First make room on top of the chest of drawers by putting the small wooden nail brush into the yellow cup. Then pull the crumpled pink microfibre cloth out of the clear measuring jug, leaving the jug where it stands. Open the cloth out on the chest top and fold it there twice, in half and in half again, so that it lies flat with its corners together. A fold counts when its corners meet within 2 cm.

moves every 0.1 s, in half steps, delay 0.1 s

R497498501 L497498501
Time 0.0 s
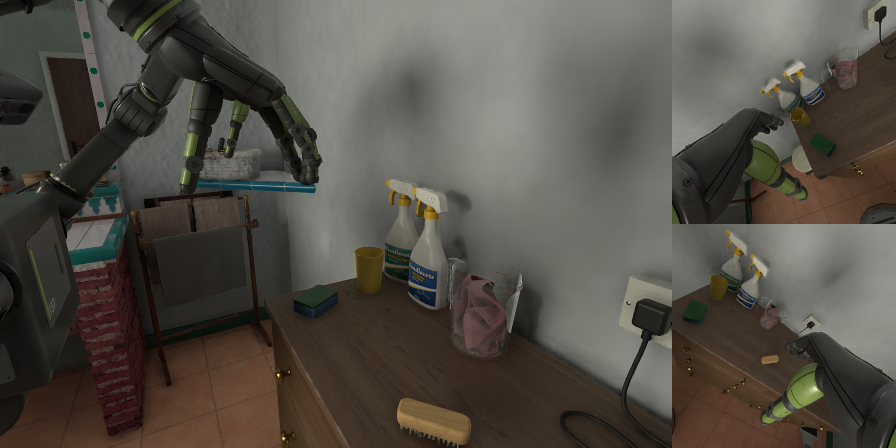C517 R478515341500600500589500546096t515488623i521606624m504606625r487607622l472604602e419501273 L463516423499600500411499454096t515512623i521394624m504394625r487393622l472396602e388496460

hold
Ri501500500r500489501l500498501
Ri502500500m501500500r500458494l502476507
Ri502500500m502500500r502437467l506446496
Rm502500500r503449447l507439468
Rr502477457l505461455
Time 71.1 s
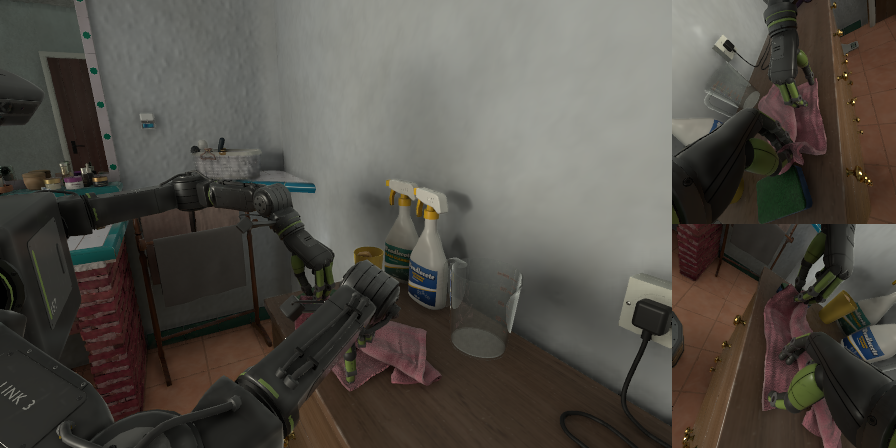C517 R503604380501600502486498599051t515513624i524580625m507580625r490540566l479540559e464566297 L486591416503600498417503556000t515458623i523442625m504445624r490456556l478458551e404546476

Rm499501500
hold
Rt500501500m499500500
Rt501508500i500497500m500496500r500500499l500500499
Rt501514499i500493500m500493499r500500497l500500497
Rt501520497i499491499m500491498
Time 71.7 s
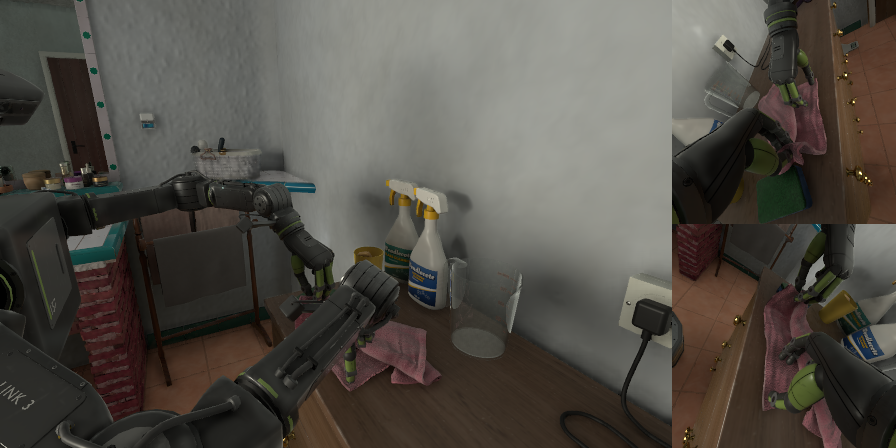C517 R503604380501600502486498599048t515515624i524579625m506578625r490540565l479540559e464566297 L486592416503600498417503556000t515458623i523442625m504445624r490456556l478458551e404546476

Rt501519496i499490499m500491498r500500497
Rt501510498r500500497l501501498
Rt500501501i500496500m500497501l501501498
Rt500496502r500500497l501501498
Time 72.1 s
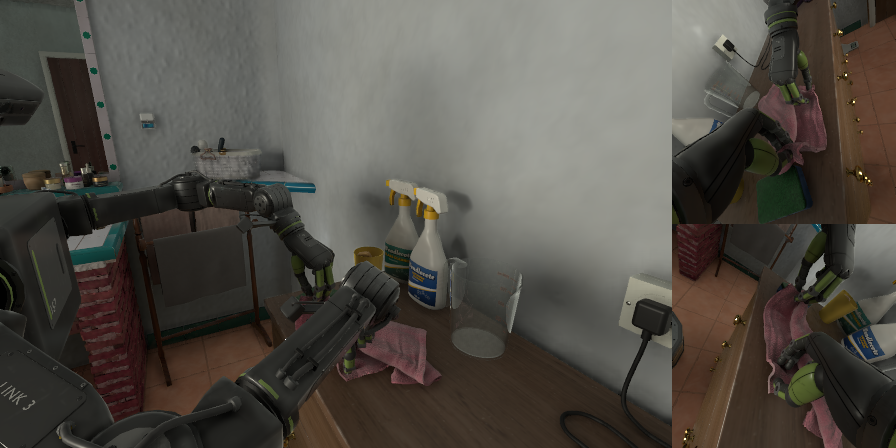C517 R503604380500600502486498599020t516534621i523569625m506569623r490540562l479540556e464566297 L486592416503600498417503556000t515458623i523442625m504445624r490456556l478458551e404546476

Rt500495501r500500499l500500499
Rt499492501i501502500m500502500r500500502l500500501
R498502499t499489502i501504501m501505501l500499502
Rt499489502i501505501r500501504
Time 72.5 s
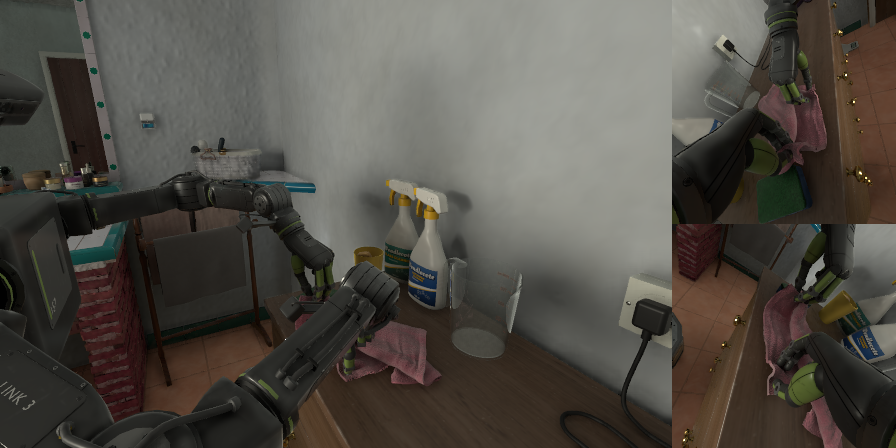C517 R503604380500600502486498599024t515529623i523569625m506569624r490540561l479540555e464566297 L486592416503600498417503556000t515458623i523442625m504445624r490456556l478458551e404546476

Rt500490502i500505501m500505501r500501503l500500502
Rt500491501i500504500r500500502l500500502
Rt500492501i500503500r500500502
Rt500493501l500500502
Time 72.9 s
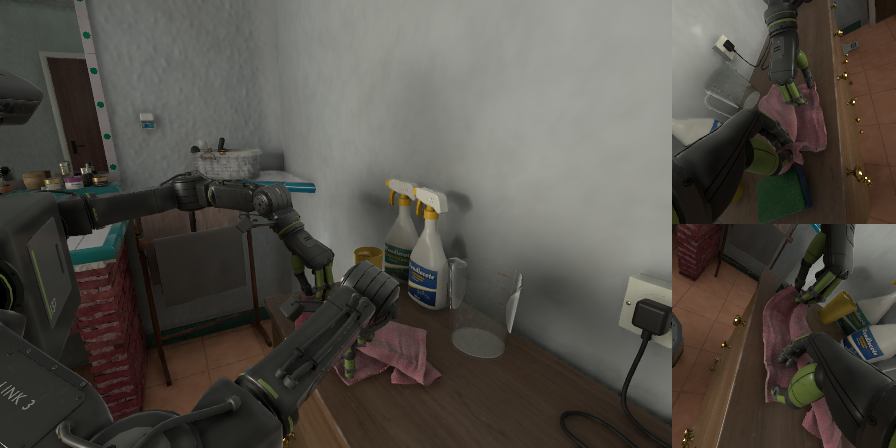C517 R503604380501600502486498599036t515523624i524573625m506574625r490541564l479540557e464566297 L486591416503600498417503556000t515458623i523442625m504445624r490456556l478458551e404546476

Rt500502500i500499500m500499500r500500501l500499502
Rt501510498i500495499m500496499r500500499l500499500
Rt502518496i499491499m500492498r500500497l501500497
Rt502521495i499490498m500491497
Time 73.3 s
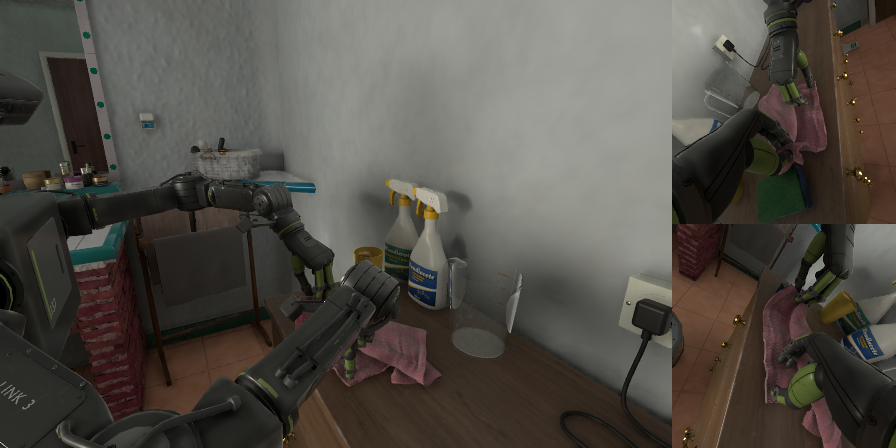C517 R503604380501600502486498599031t515525624i524572625m506572625r490541565l478539559e464566297 L486592416503600498417503556000t515458623i523442625m504445624r490456556l478458551e404546476

Rt502522493i499489498m500489497r500500497
Rt501513496r500500497l500500498
Ri500494499l500500498
Rt500501501i500496500m500498501r499500497l500501498
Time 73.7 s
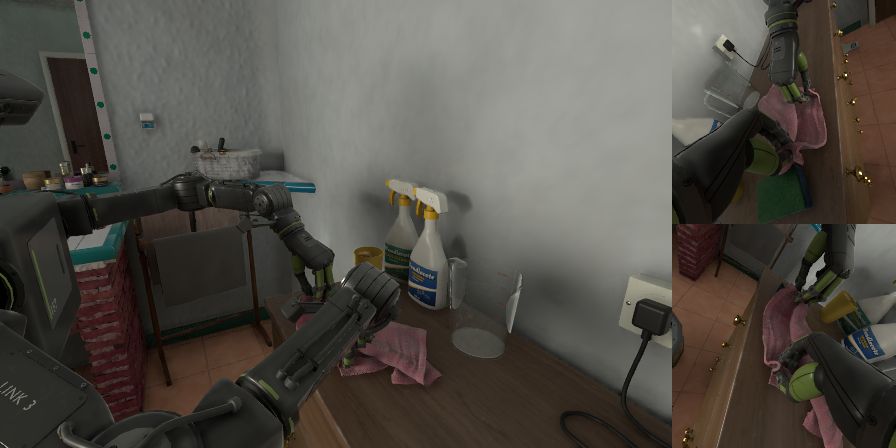C517 R503605380500600502486498599002t517545619i523563623m506562622r490541561l479540555e464566297 L486592416503600498417503556000t515458623i523442625m504445624r490456556l478458551e404546476

Rl500501498
Rt500501501i499496500m500497501r500501497l500501498
Rt500504499i499494499m500495499l500501498
Rt500503500m500496499r500501498l500501498
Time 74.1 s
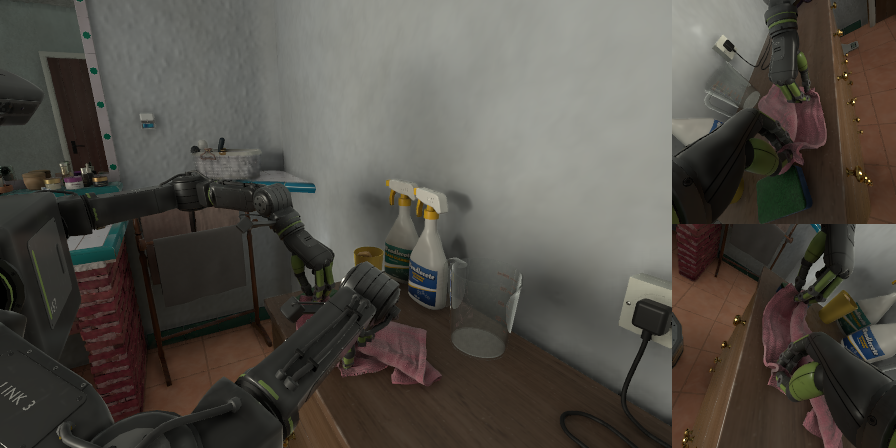C517 R503604380500600502486498599002t516544620i523562624m506561624r490541558l478541553e464566297 L486592416503600498417503556000t515458623i523442625m504445624r490456556l478458551e404546476

R498502499t501509497i499491498m500493498
Rr499501499
Rt502517493i499487496m499490496
R498504499t502518491i498487495m499489495r500501499
Rt502520491i498486495m499488495
hold
Ri498486495
Rt502520490i498485494m500488494
hold
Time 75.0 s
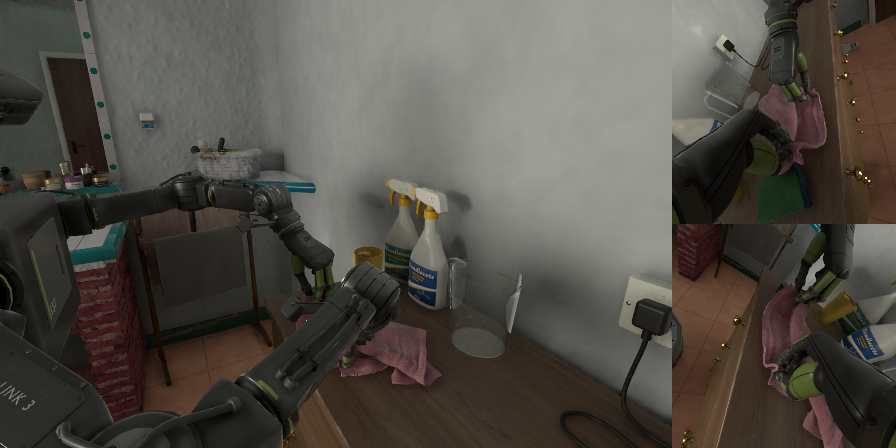C517 R503604380500600503486497599000t516545621i523559625m506558624r490543556l478542551e464566297 L486592416503600498417503556000t515458623i523442625m504445624r490456556l478458551e404546476

hold
R497504498
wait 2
R497496498
R497490498
R498482499
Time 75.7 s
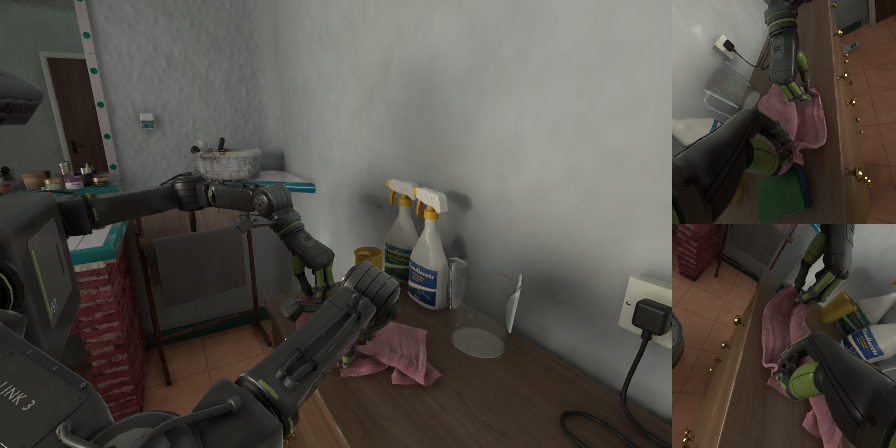C517 R503604380500600502486498599000t517545621i524559625m506558624r490543556l478542551e464566297 L486592416503600498417503556000t515458623i523442625m504445624r490456556l478458551e404546476

R497474501t502521489
R497466501e505482503
R499458502
R500458500
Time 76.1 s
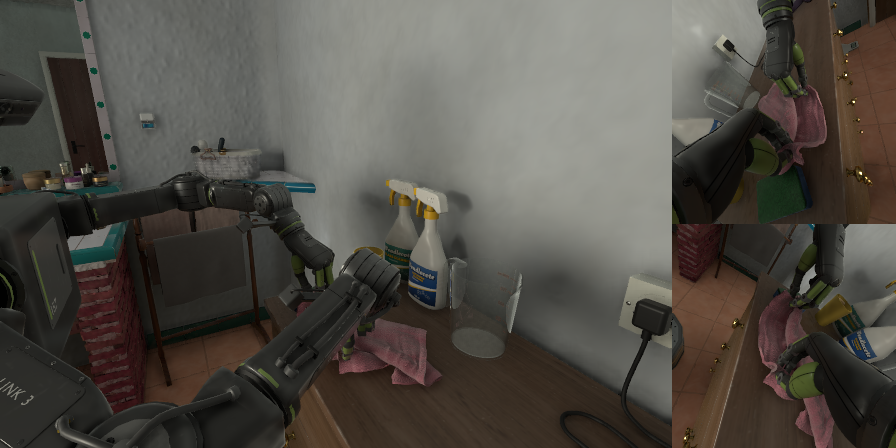C517 R503599380501600502487498599000t517545621i524559625m506558624r490543556l478542551e464564297 L486592416503600498417503556000t515458623i523442625m504445624r490456556l478458551e404546476

R500462500
R498476499
hold
hold
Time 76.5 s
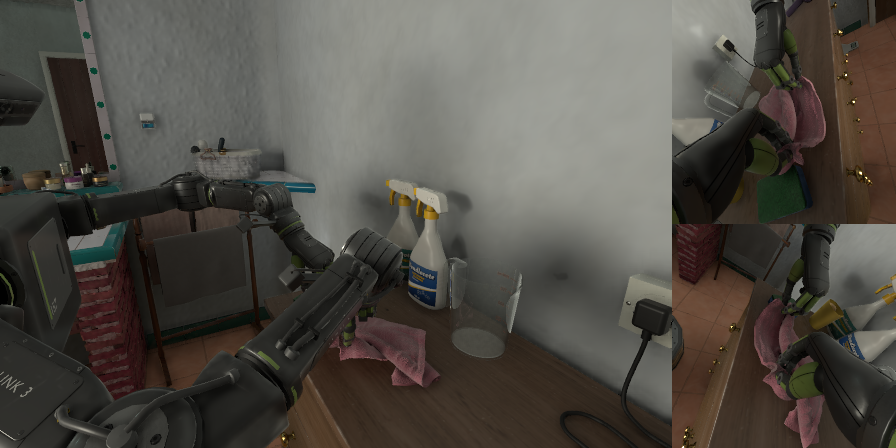C517 R504593380500600502487498599000t517545621i524559625m506558624r490543556l478542551e465561297 L486592416503600498417503556000t515458623i523442625m504445624r490456556l478458551e404546476

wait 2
R499496502 L497496501
R503486499502502501500 L502486501499500497500
R508474498503504499500 L507474500498498496500
R515458495504508500500 L513460498497496494500
R520446493504510500500 L517446498497494494500
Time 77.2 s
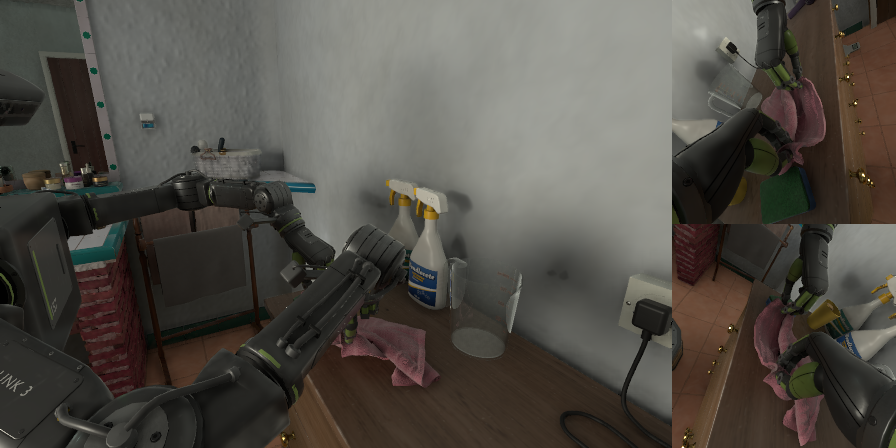C517 R505590379500600503488497599000t517545621i524559625m506558624r490543556l478542551e465560298 L487589416504600497417505555000t515458623i523442625m504445624r490456556l478458551e404545476

R525434494507510500500t502521490 L523434497496492491500e505468487
R527426493507512500500 L525426496494492490500
R528424491507514500500m499487494 L527424497494490490500m501512494
R530424492507514500500 L529424498493490489500
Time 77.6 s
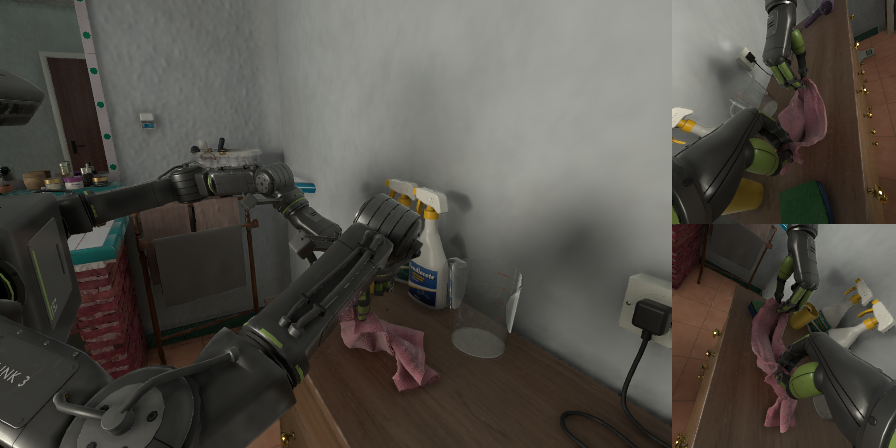C517 R511577378500600508496492600000t517545621i524559625m506558624r490543556l478542551e466556299 L493576415510599495414512550000t515458622i523442625m504444624r490456556l478458551e405539473

R534426494510514499500i497484494e508468514 L531424499494492487500
R535426495510516499500t502521489 L531428502494492487500
R536428498511518497500 L534428501491490483500
R539430500511520497500 L537434503492490482500
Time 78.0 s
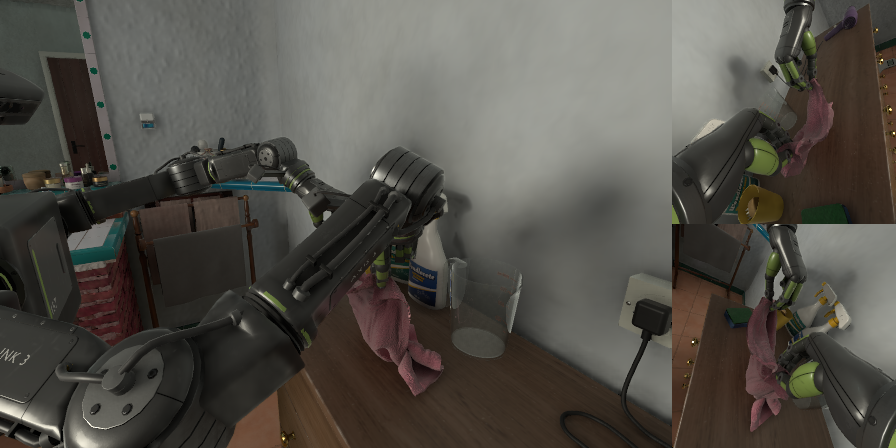C517 R519562377501599514507486599000t516545622i524559625m506558625r490543556l478542551e468549302 L500560415519598491413521544000t515458622i523442625m506444624r490456556l478458551e407534469

R541432501509522496500 L538434506492492479500
R544432505512522495500 L540436507492492479500
R545434506512522495500 L542438511490490478500e509486477
R545436506512522495500m499486493 L543438509493490477500
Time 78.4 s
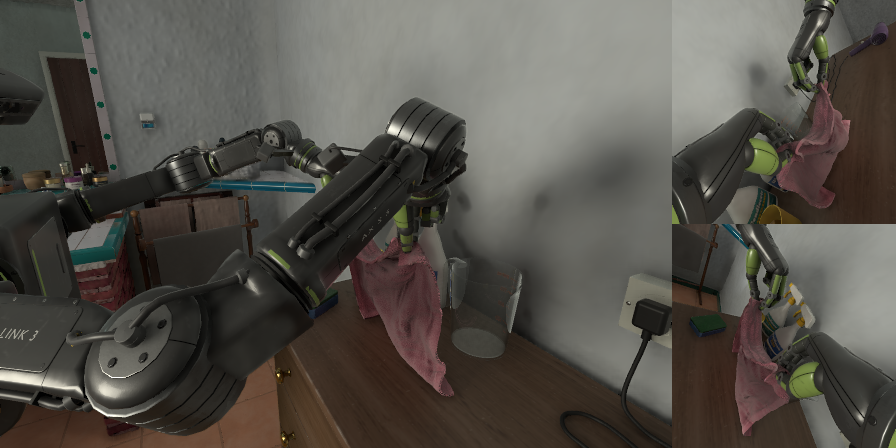C517 R529547377506597522522477595000t516545622i524559625m506558625r490543556l478542551e469543307 L510546416534593487414536536000t515458622i523442625m506444624r490456556l478458551e408531465

R544434505512522495500 L543438509493490477500
R544434505512522495500 L541438505491492476500
R539440504512522495500 L537444508492492479500
R534448506510518494500 L533452508492492482500
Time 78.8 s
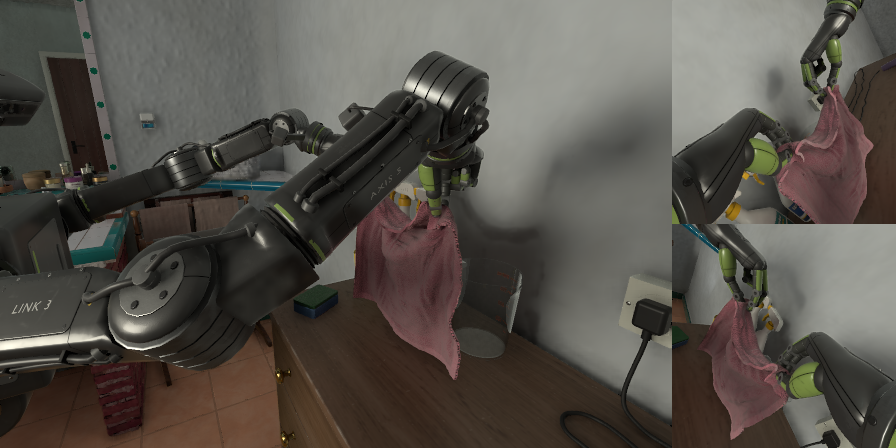C517 R539534378513595529536468588000t516545621i524559625m507559625r490543556l478542551e469535315 L521533417549586484419552528000t515458622i523442625m506444624r490456556l478458551e411528460

R526460504508514495500 L525464505495494485500
R517472503504510498500 L514474504497496489500e505490480
L505484503
R497494501
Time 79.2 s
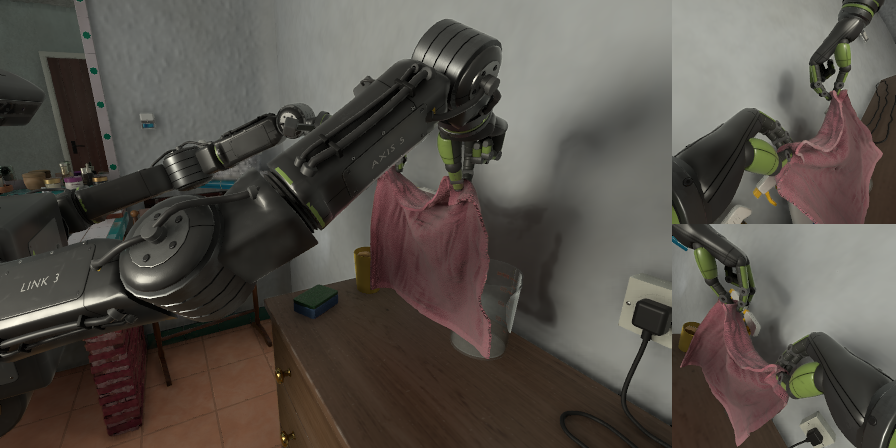C517 R546525379518593533545463581000t516545621i524559625m507559625r490543556l478542551e469528321 L528525418559579483424561522000t515457622i523442625m506444624r490456556l478458551e413527454

hold
hold
hold
hold
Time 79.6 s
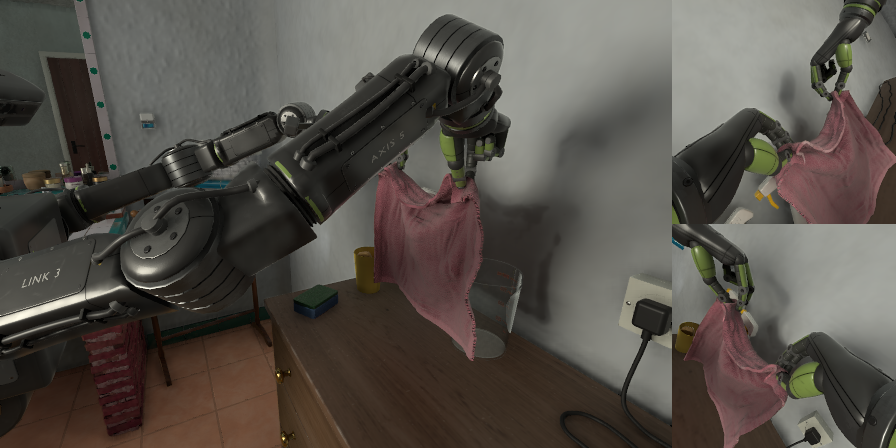C517 R547525379519593533545463581000t516545621i524559625m507559625r490543556l478542551e469528322 L528525418559579483424562522000t515457622i523442625m506444624r490456556l478458551e413526454

R494496503
hold
R493498500
hold
